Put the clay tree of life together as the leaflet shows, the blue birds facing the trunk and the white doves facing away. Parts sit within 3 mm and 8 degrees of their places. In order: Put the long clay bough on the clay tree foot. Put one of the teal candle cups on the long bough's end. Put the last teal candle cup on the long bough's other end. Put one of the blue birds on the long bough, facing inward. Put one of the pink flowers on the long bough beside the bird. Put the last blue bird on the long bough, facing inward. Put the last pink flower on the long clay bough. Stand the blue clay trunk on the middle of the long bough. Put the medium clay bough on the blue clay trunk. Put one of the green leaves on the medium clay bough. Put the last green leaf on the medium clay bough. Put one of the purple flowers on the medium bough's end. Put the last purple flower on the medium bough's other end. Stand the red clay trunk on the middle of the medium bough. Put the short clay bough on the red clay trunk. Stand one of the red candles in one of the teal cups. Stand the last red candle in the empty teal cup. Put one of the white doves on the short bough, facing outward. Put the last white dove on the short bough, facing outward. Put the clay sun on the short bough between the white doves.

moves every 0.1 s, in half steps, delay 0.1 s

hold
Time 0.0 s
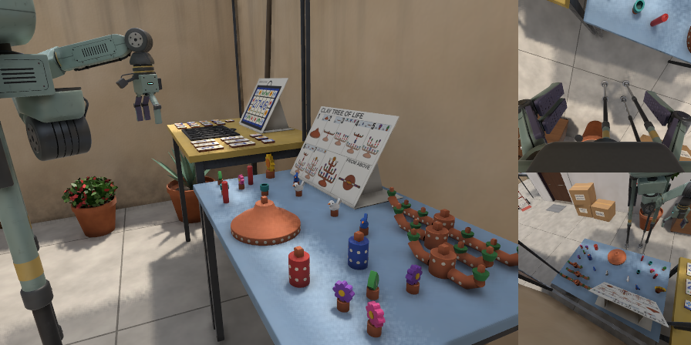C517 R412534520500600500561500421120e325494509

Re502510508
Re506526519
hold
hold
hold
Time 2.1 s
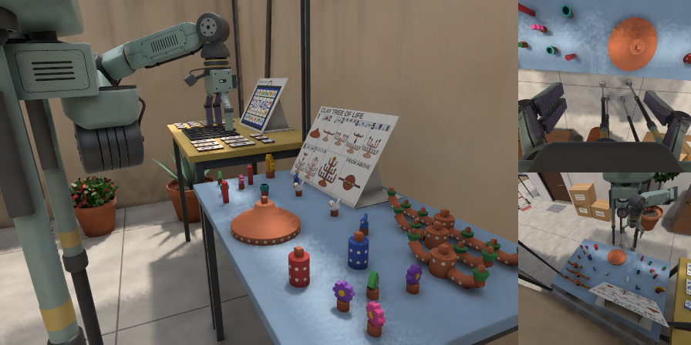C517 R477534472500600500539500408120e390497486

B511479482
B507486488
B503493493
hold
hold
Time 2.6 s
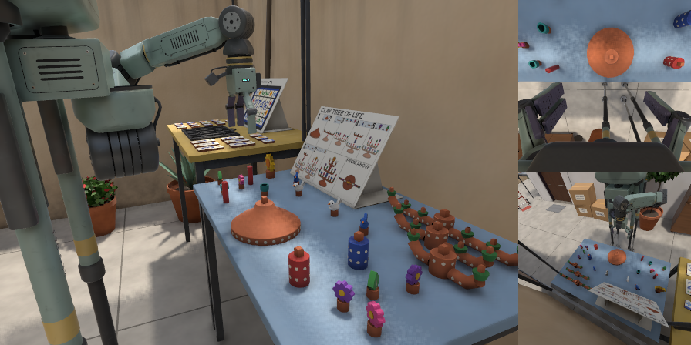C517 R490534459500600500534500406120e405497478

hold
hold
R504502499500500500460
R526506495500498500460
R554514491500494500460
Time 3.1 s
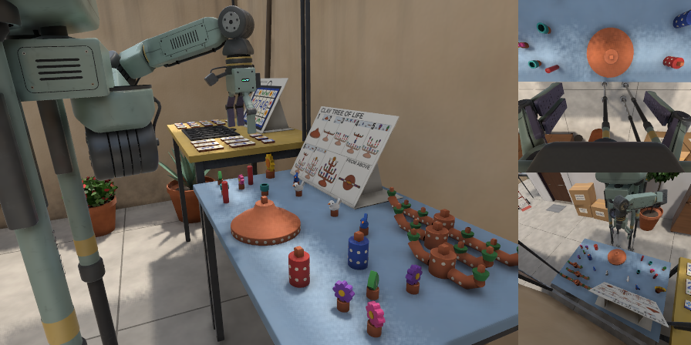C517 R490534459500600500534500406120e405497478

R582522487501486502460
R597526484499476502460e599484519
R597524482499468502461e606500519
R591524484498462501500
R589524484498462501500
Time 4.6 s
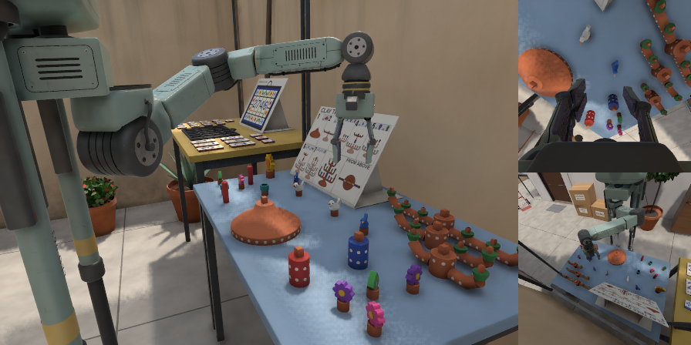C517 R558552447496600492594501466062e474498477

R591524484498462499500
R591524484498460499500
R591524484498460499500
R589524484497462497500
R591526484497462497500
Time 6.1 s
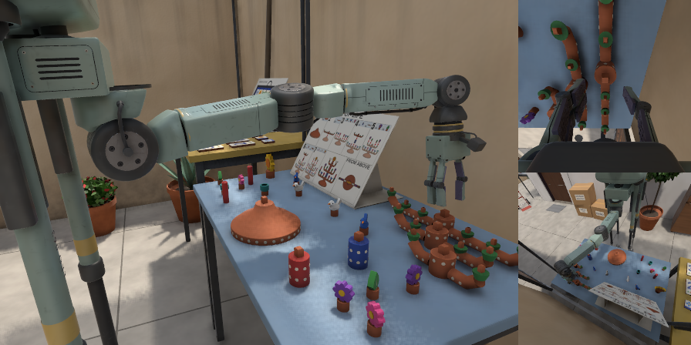C517 R611577438504599486594501533062e518520438

R500512508490500495500
R498526515478498490500
R498542515478498490500
R499548504486500494500
R501558498
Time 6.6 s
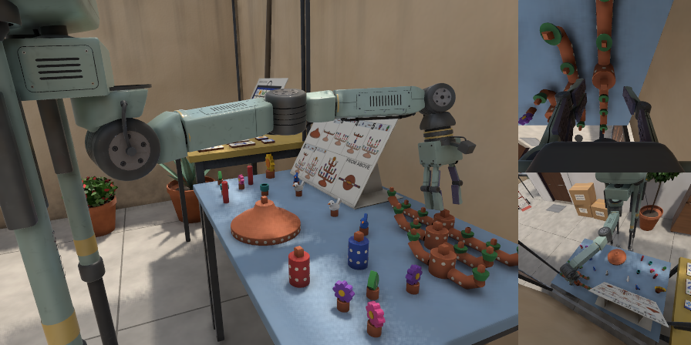C517 R611581440509597477594499534062e515523446

R500562500498500499500
R500550500
R501534502
R500516500
hold
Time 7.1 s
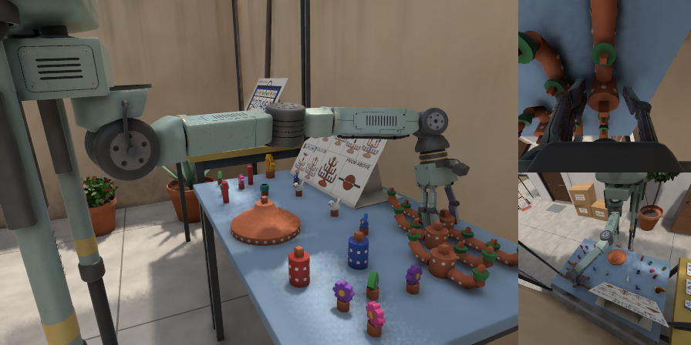C517 R611595440511595472594499534062e515531446

hold
R500498500500500500472
hold
hold
hold
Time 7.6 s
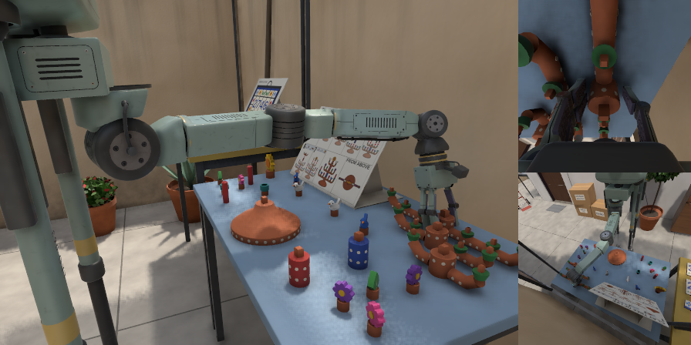C517 R611596440511595472594499534057e515531447

hold
hold
hold
hold
hold
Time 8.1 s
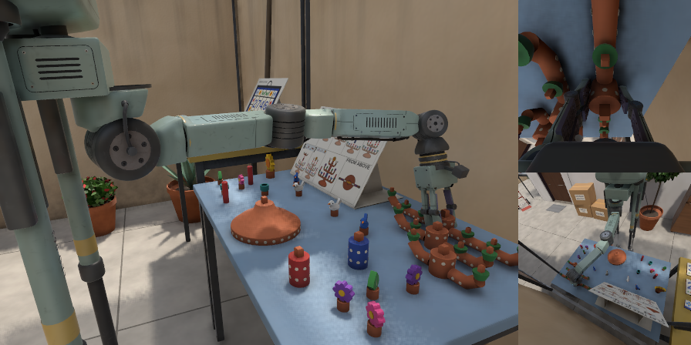C517 R611596440511595472594499534045e515531447

hold
R500478500
R498452499
R490420495
R473402487
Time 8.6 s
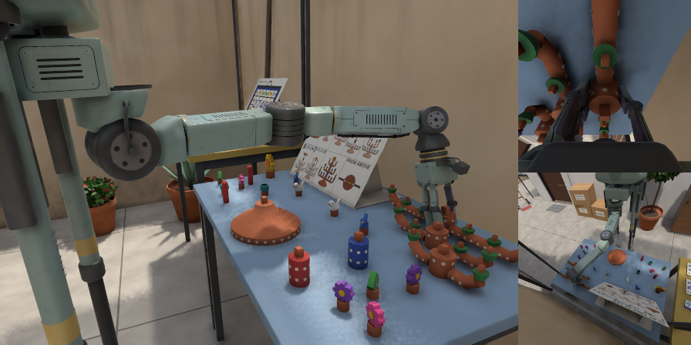C517 R611592440511596473594499534045e514529447

R450404477500498500500
R428424467e430440575
R407448460498498501500e420446577
R398468463e418454568
R391478476e411466566
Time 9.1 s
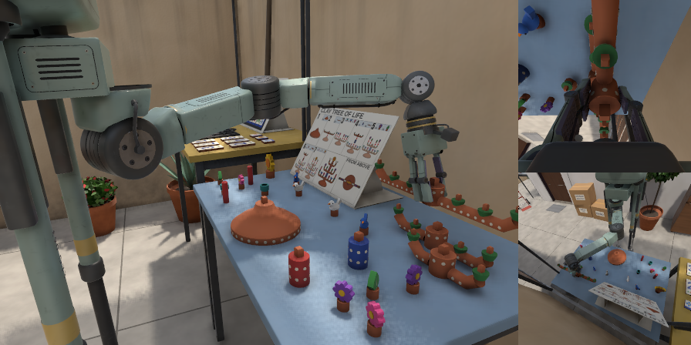C517 R596572433513596474593498536045e499514464

R385478492499500502500e407470560
R386478508499498502500e403470553
R389478520
R392478529498498501500
R392480536
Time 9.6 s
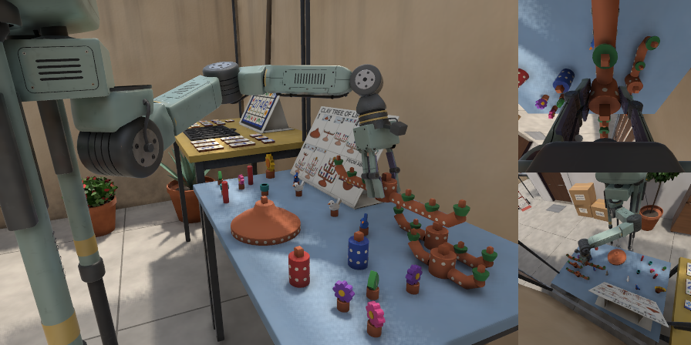C517 R567567431513596474593498537045e475505479

R393480541499498502500
R398478542499498502500
R394480545
R394480545498498501500
R395480547
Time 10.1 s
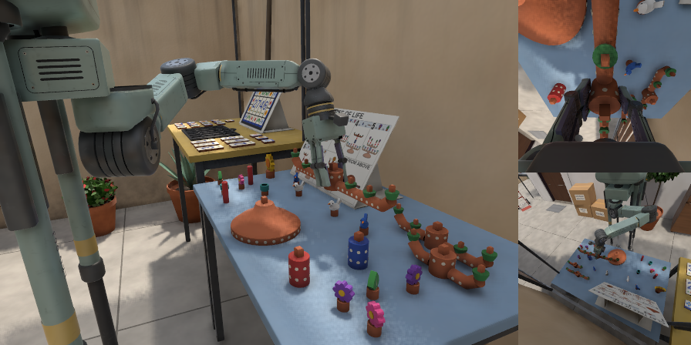C517 R539562442513596474592498539045e445502486

R396482545
R396486545501498502500
R394492545e385504477
R404508543
R419524536
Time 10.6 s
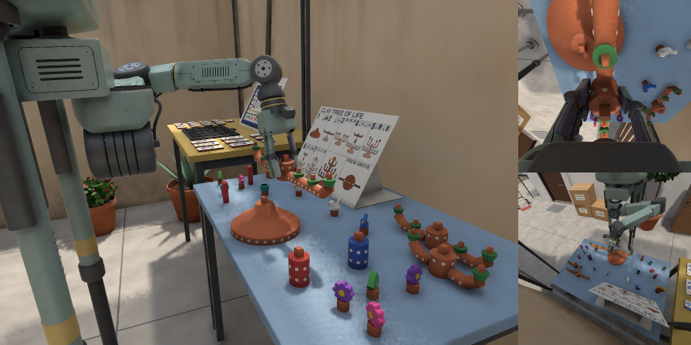C517 R514559452514596474591498541045e414503484

R452536522
R482536509
R499522502
hold
hold
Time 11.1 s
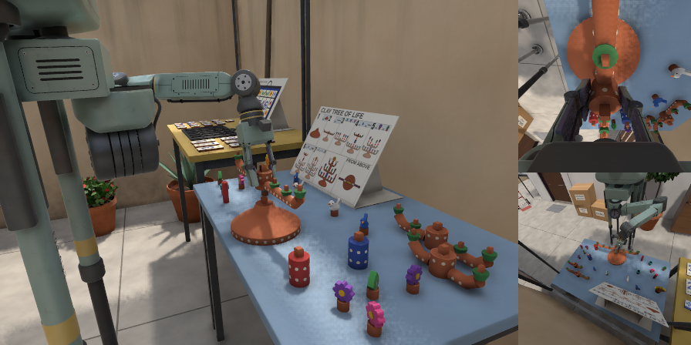C517 R501567458513596474591499541045e402509481

hold
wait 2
R500510500498498501500
R498524499
R498526499
R500518500
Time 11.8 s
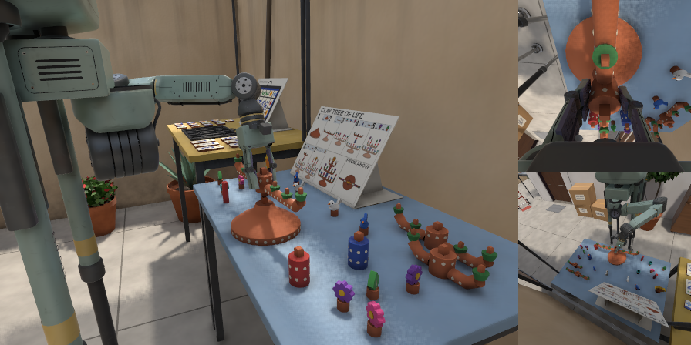C517 R500569458513595473591499541045e402510481

R500514500
R500514500
R500514500
R500514500
R500514500
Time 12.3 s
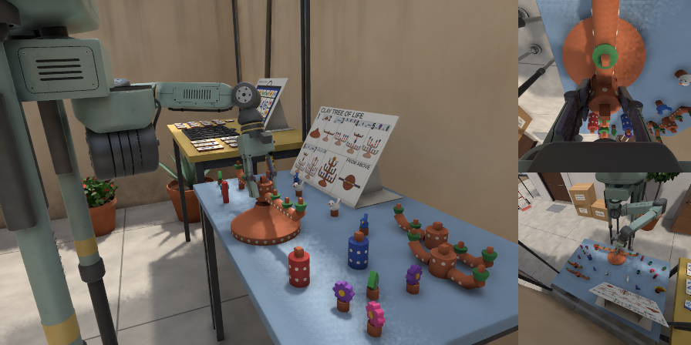C517 R500574458513595473591499541045e402512482

R500510500
hold
hold
hold
R500502500500500500516
hold
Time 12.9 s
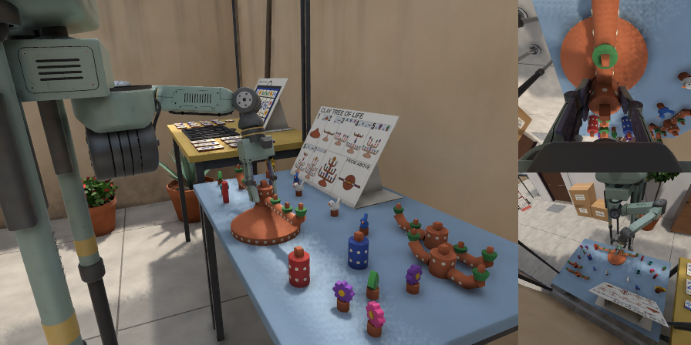C517 R500577458513595473591499541045e402513482

hold
hold
hold
hold
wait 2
R498478501
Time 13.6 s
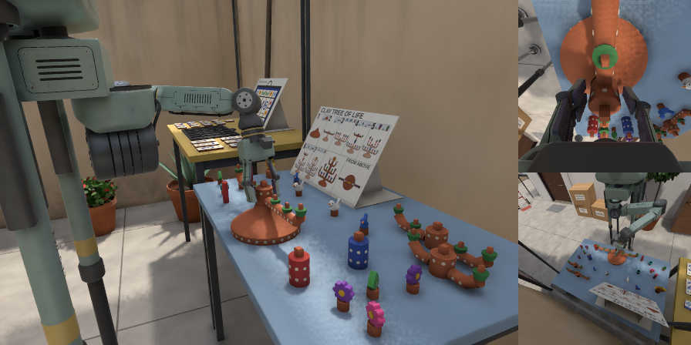C517 R500577458513595473591499541061e402513482

R500456500
R501430502
R497416505500500500486
R486420529502506499500
R471434558502514501500
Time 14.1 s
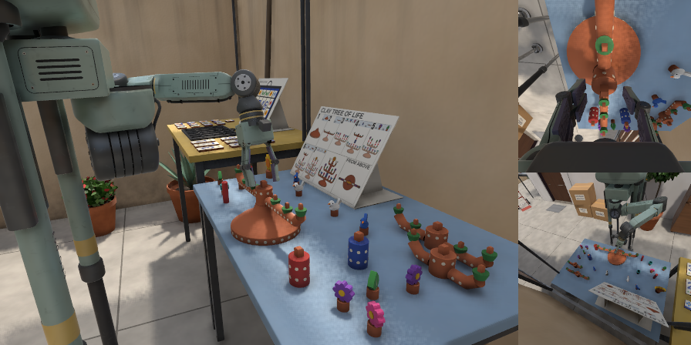C517 R500564458513596473591499542061e402508481

R461464580506522505500e485492492
R454486593510528505500e486500494
R451502597512532505500e486508496
R451508597513532502500
R452512599513532502500
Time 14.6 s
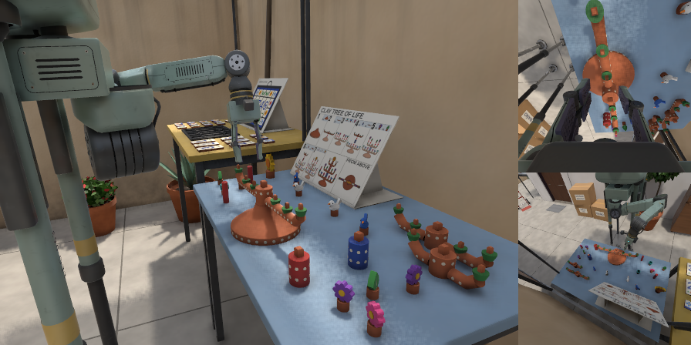C517 R490555478506597478597499522047e398507479

R452512599513532502500
R453514597513532502500
R452516599515534502500
R451520597515534500500
R455528594514532498500
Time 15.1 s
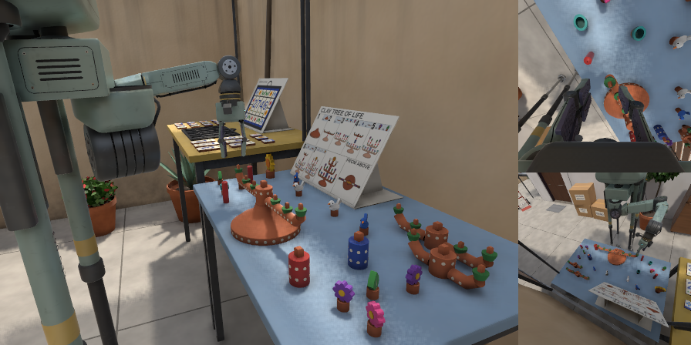C517 R478558504500599488600499493047e395512478

R457542589514530498500
R463556580512528499500
R473570558510522499500
R482578537508514500500
R490570517
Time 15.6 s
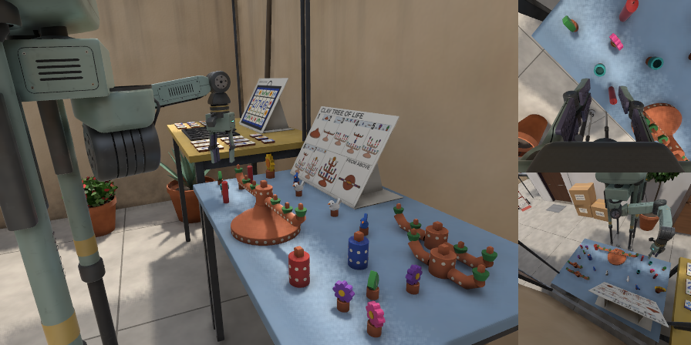C517 R467569525500600497595499468047e392520478

R497548505
R500524500
hold
hold
R500500500
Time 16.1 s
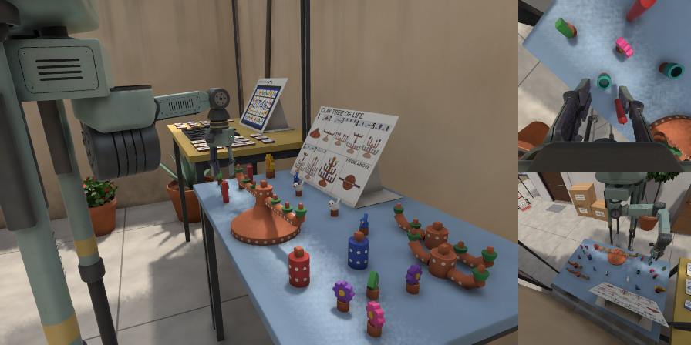C517 R466580528500600499594499465047e391525478

R500504500
R500522500500502500500
R500540500
R499554498
R499554498
R500544500
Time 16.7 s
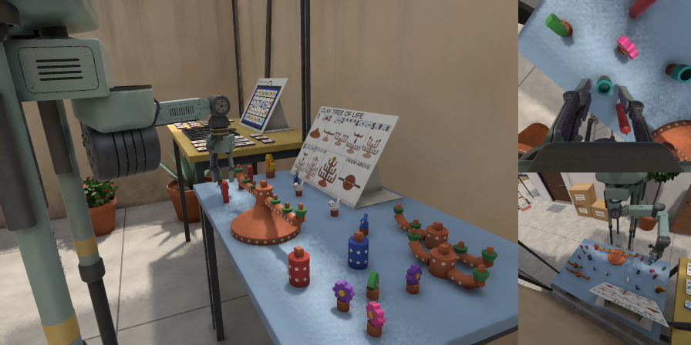C517 R466588528500600499593499464047e391529478

R502532499502502499500
R500516500
R500504500500500500500
R500500500
R500500500500500500472
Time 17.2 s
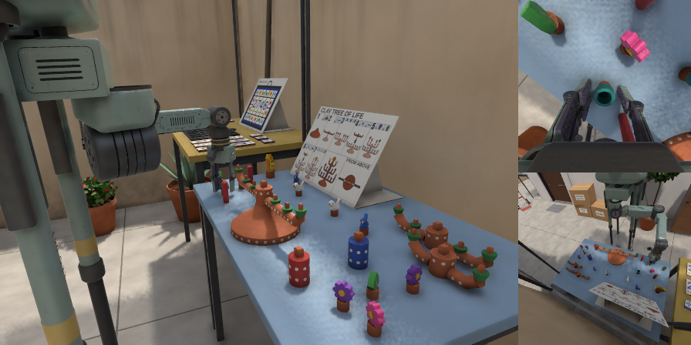C517 R466595527500600500593500464047e390532478

hold
R500500500
hold
hold
hold
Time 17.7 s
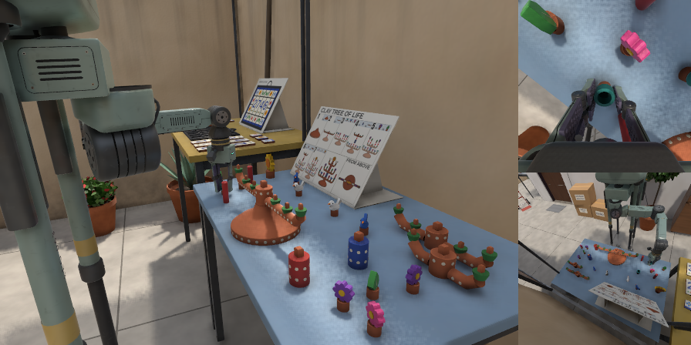C517 R466595527500600500593500464030e390532478

hold
hold
hold
hold
R500478500
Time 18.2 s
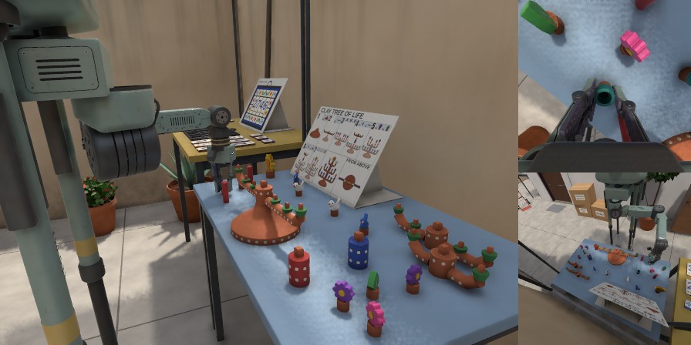C517 R466595527500600500593500464029e390532478

R501454498500498500500
R504424493500492500500
R508408485500484500500
R515400473500478500500
R524400460498476501500
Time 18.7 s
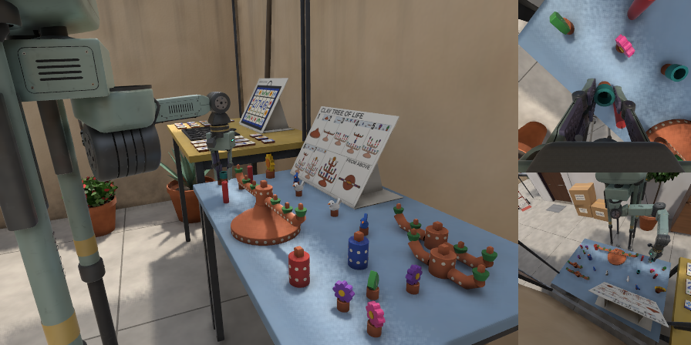C517 R467581526501600500595500469029e390525478

R529408448498476501500
R533416440498476501500
R537420433500476500500
R539428428498476501500
R539452428498480501500
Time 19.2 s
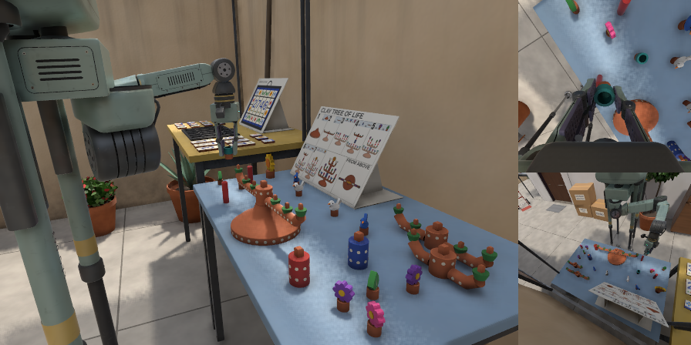C517 R475557512500600501600500491029e392511477

R537478435498484501500
R524508460
R510528485
R500526500
R499510502499500498500
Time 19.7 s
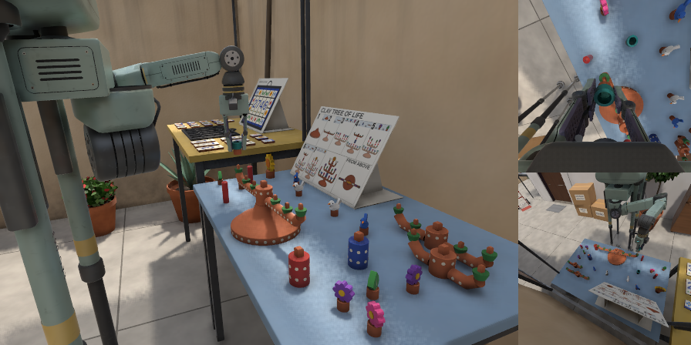C517 R482553499500600500600500502029e396506477

hold
hold
hold
hold
R500514500
R500526500
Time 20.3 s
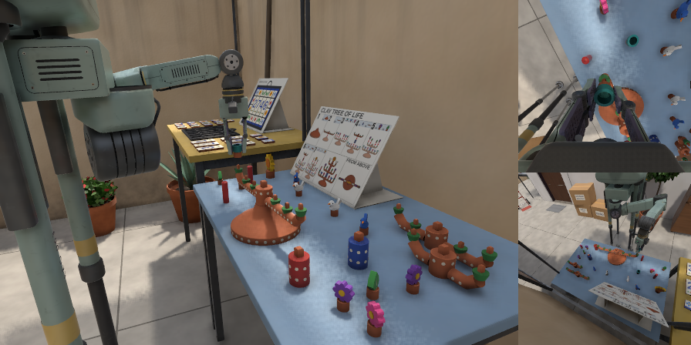C517 R482554499501600500600499502029e395507477

R500528500
R500522500
R500514500
R500510500
R500506500
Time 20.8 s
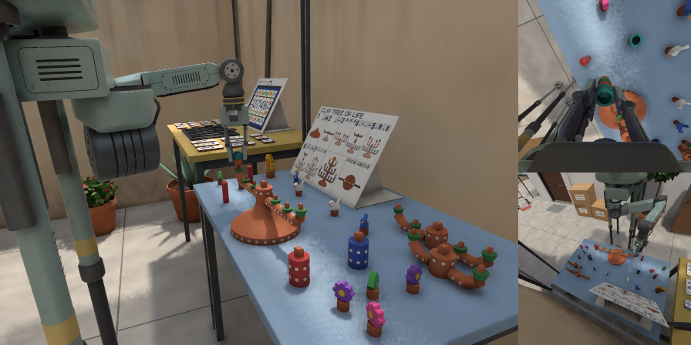C517 R482560499500600500600500502029e394510478

R500506500
hold
hold
hold
R500500500500470500500
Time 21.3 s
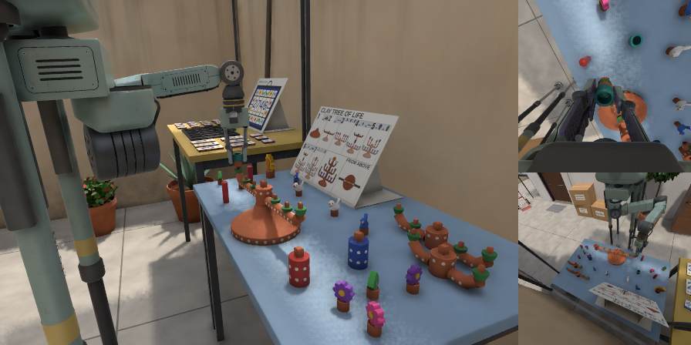C517 R482561499500600500600500502029e394511478

R500500500500446500500
R500500500500458500500
hold
hold
hold
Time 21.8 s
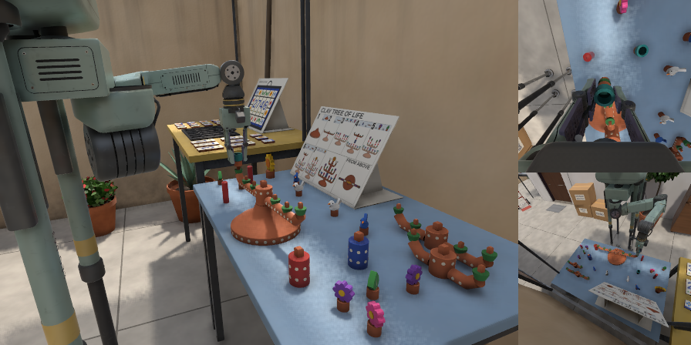C517 R482561499500600500596500528029e394509477

R500500500500472500500
R500500500500446500500
R500500500500458500500
hold
hold
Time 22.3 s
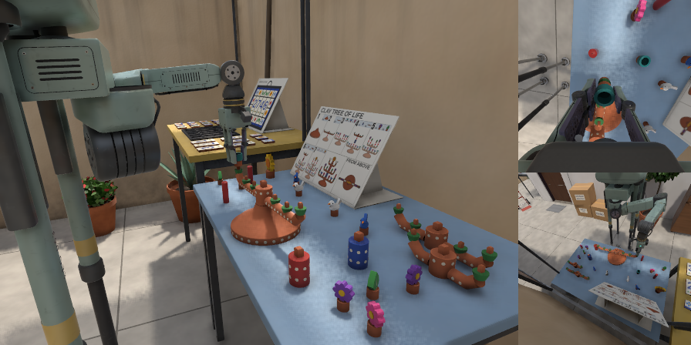C517 R482561500500600500586500551029e394507477

hold
R500500500500472500500
R500500500500446500500e500478494
R500500500500458500500
hold
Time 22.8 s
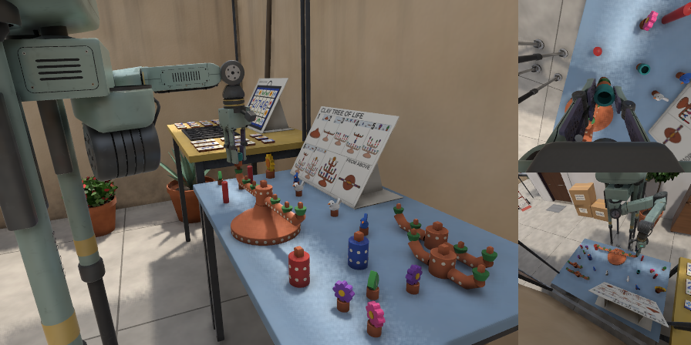C517 R482561500500600500571500571029e394505476

R500502500
hold
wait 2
R500500500500472500500
R500500500500446500500
R500500500500456500500
